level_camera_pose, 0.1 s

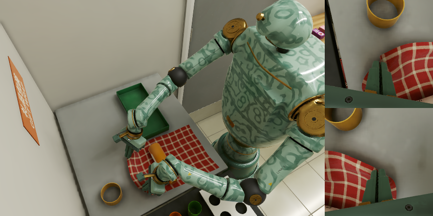R -139 968 489, -24 92 -29, -79 -1 61, 2. L -56 968 345, -46 89 -2, -3 0 100, 2. Base. Camera 1026, 1 79 61, 100 -1 0
R465742372476592471421499561002 L486742336454589498497500600002 B500500500

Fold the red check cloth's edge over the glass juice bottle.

R473732376476593471421499561000 L493732340454589498497500600000
